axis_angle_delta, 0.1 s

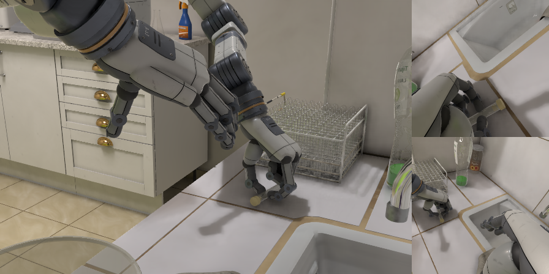R 430 -376 197, -25 35 -90, 82 58 0, 96, tips 15 -13 123, 21 104 125, 4 108 124, -13 108 121, -28 106 101. L 459 -121 4, -1 -12 -99, -99 15 0, 1, tips 18 -35 107, 20 -55 108, 7 -45 63, -11 -43 56, -22 -42 51. Camera 699 -798 358, -44 84 -33, 88 47 1

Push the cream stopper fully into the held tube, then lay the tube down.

right position: 0.0 0.0 0.0; thumb: 0.0 0.0 0.0; index: 0.0 0.3 -0.1; ring: 0.0 0.0 0.0; little: 0.0 0.0 0.0
left position: 0.0 0.0 -0.5; rotation: 1.00 -0.08 0.03 1.2; gripper: 0.0; thumb: 0.1 -0.7 -0.3; index: 0.1 0.8 -0.5; middle: 0.0 0.0 0.0; ring: 0.0 0.0 0.0; little: 0.0 0.0 0.0
